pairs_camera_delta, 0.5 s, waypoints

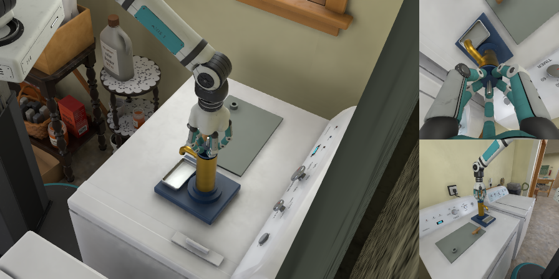R -5 16 1313, -5 68 74, 78 48 -39, 26, tips 0 -21 145, 22 -8 145, 12 17 146, -12 16 145, -19 -6 145. Base. Camera 1190, 5 -68 -73

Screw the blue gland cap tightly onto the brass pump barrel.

position x=+0 y=-1 z=+0 rotation rx=-3.0 ry=+40.1 rz=+43.4 grip=-15 thumb thumb_x=+0 thumb_y=+21 thumb_z=-13 index index_x=-31 index_y=+11 index_z=-22 middle middle_x=-18 middle_y=-29 middle_z=-23 ring ring_x=+18 ring_y=-25 ring_z=-21 little little_x=+30 little_y=+8 little_z=-21 | base forward=+0 left=+0 turn_left=+0.0
